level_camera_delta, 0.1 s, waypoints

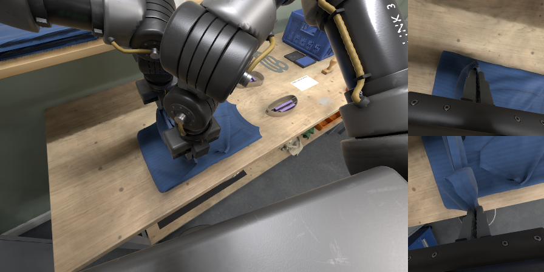R -33 379 214, -10 99 10, 87 3 50, 5. L -139 380 396, -20 94 28, 87 3 49, 4. Base. Head -17 54. Camera 686, 0 81 58, 100 0 0

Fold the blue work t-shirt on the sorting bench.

R487500498500498501495 L480500493500498500498 B500500477 E501499
